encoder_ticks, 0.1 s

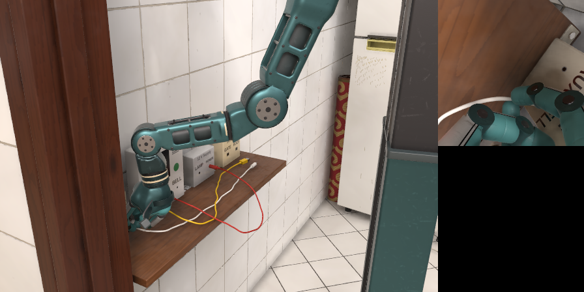R joints -24 15 67 6 -90 37, 476 139 43, 48 -12 -87, 84 -20 50, 16, tips 0 30 107, 8 5 148, -8 5 148. Torso joints 795. Base. Camera 11 959 611, 28 -89 -36, -96 -29 -1
1775,2220,2810,2116,1019,2475,16,0,30,107,8,5,148,-8,5,148,795,0,0,2048

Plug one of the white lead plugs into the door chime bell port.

1775,2222,2808,2116,1019,2475,19,0,30,106,-10,-6,133,11,-6,133,795,0,0,2048
